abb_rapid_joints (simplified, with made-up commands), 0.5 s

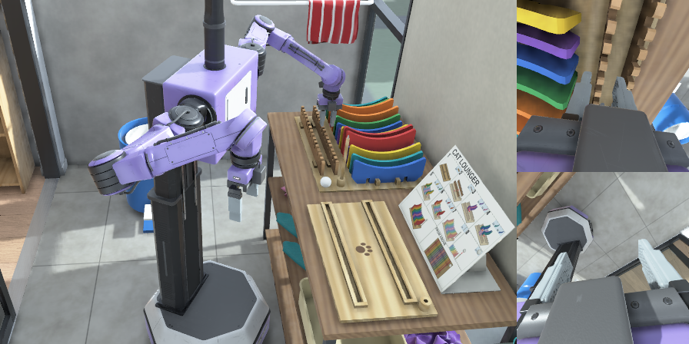R joints 76 102 132 122 -13 -146 84, 329 -428 419, 0 0 -100, 0 -100 0, 94. L joints 84 110 72 114 -75 -80 -35, 303 532 121, -1 0 -100, -88 -47 1, 32. Torso joints 830. Base. Camera 703 -1364 1244, -28 76 -59, 93 37 4
T_ROB_R: MoveAbsJ [75.8,101.7,132.3,122.4,-12.9,-145.9,83.8], v10, fine, tool0;
T_ROB_R: g_MoveTo 94.0;
T_ROB_L: MoveAbsJ [83.8,110.2,71.6,113.5,-75.2,-79.6,-35.0], v10, fine, tool0;
T_ROB_L: g_MoveTo 32.0;
Set_torso [830.0];
Set_base [0.0,0.0,0.0];

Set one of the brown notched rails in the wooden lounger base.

T_ROB_R: MoveAbsJ [75.7,101.7,132.3,122.4,-12.9,-146.0,83.9], v10, fine, tool0;
T_ROB_L: MoveAbsJ [83.6,109.2,69.8,112.7,-76.8,-77.0,-35.6], v20, fine, tool0;
